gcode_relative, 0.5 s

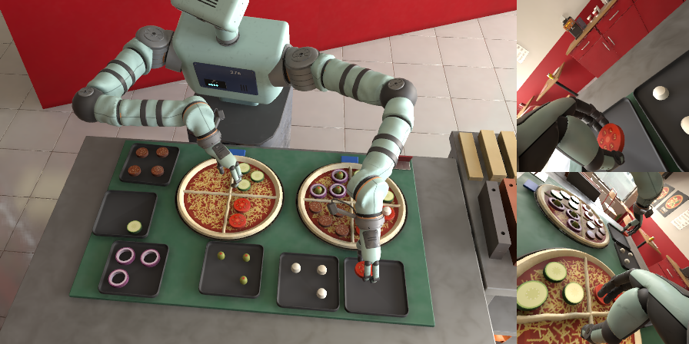R 449 88 72, 0 0 -100, 54 84 0, 43, tips 12 11 104, 18 67 105, 3 68 106. L 652 476 73, 0 1 -100, -92 -40 -1, 40, tips 13 -13 105, 18 -65 105, 3 -66 105. Base. Camera 1321 387 1140, -64 -16 -75, -23 97 -1

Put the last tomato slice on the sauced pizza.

T1 G91 G1 X59.2 Y-67.6 Z5.5 A0.0 B-0.4 C4.5 S43.8
T2 G91 G1 X-53.9 Y-94.3 Z7.4 A-0.2 B-0.6 C-19.5 S24.4
